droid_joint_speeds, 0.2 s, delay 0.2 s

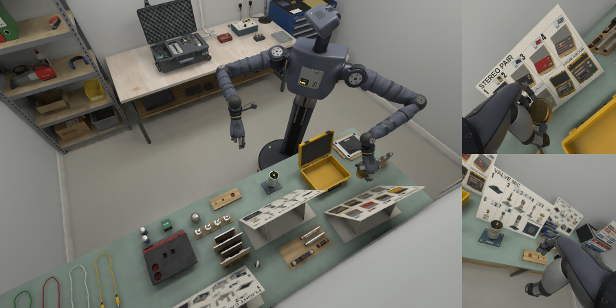R joints 69 58 -67 101 75 -61 9, 580 -239 1124, 0 0 -100, 84 54 0, 71, tips 15 4 125, 23 89 126, 7 90 126, -10 40 66, -21 39 59. L joints 16 82 -43 120 29 -70 94, 431 447 986, 0 0 -100, -73 -68 0, 33, tips 15 -14 110, 16 -79 109, 6 -45 63, -10 -43 56, -22 -41 51. Torso joints 839. Base. Camera 1319 71 2153, -51 -26 -82, -42 91 -3

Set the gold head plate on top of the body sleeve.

[0.00, 0.00, 0.00, 0.02, -0.01, -0.01, 0.02, 0.26, 0.000, 0.000, 0.000, 0.000, 0.000, 0.000, 0.000, 0.000, 0.000, 0.000, 0.000, 0.000, 0.000, 0.000, 0.000, 0.02, -0.06, 0.00, 0.00, -0.02, -0.06, -0.01, 0.82, 0.000, 0.000, 0.000, 0.000, 0.000, 0.000, 0.000, 0.000, 0.000, 0.000, 0.000, 0.000, 0.000, 0.000, 0.000, 0.000, 0.000, 0.000, 0.00]
